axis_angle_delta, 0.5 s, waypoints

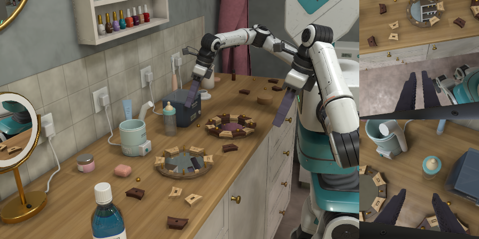R 569 -107 165, 35 7 -94, -1 -100 -8, 62. L 227 299 270, 31 -9 -94, -28 -96 0, 14. Base. Camera 276 1338 715, 21 -90 -39, -98 -21 -5

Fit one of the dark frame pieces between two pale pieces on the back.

right position: -6.4 -19.2 0.4; rotation: 0.11 0.76 -0.65 17.5
left position: 0.0 0.0 0.0; rotation: 0.94 -0.17 0.29 0.1
base: 0.0 0.0 0.0
